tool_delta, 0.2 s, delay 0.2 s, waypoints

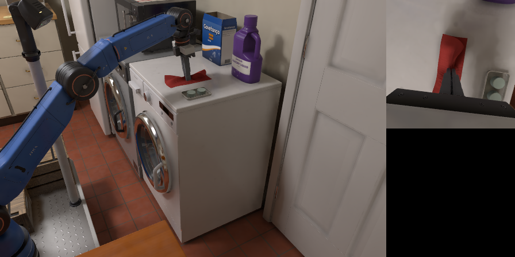R -27 546 1315, 11 99 8, 47 1 -88, 3. Camera 664, 0 53 85, 100 0 0

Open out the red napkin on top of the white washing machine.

R500500499500500500503
